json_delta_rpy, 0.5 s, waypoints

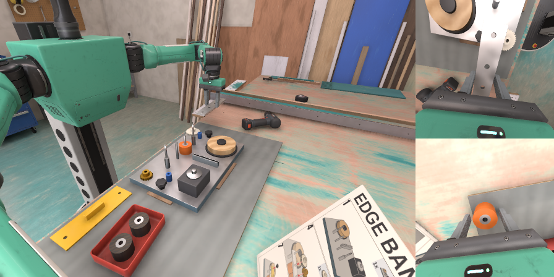R 773 -499 838, 0 1 -100, -100 1 0, 68. L 473 319 968, 0 0 -100, -100 0 0, 43. Base. Camera 891 -487 1317, -41 75 -51, 88 48 -1

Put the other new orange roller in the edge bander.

{"right": {"position": {"x": -0.4, "y": -0.5, "z": -0.7}, "grip": 0.38}, "left": {"position": {"x": 0.1, "y": -0.2, "z": 0.7}, "rotation": {"roll": -0.1, "pitch": 0.0, "yaw": 0.0}, "grip": 0.30}}
